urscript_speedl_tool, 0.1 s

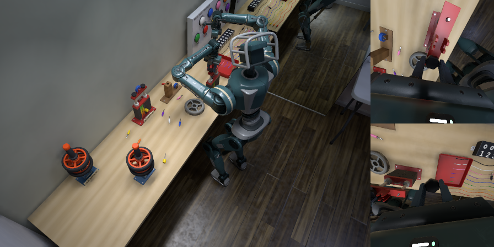R 201 1189 1600, -1 100 -1, 17 1 98, 33. L 172 1240 1368, 0 100 1, 90 1 -44, 33. Base. Camera 1521, -1 81 59, 100 1 0

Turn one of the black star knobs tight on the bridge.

speedl(in_tool([0.000, 0.000, 0.000, 0.00, 0.00, 0.00]), a=5) # right
rq_move(253) # right
speedl(in_tool([0.000, -0.001, 0.000, -0.06, 0.03, 0.16]), a=5) # left
rq_move(192) # left
set_base([0.000, 0.000, 0.00])
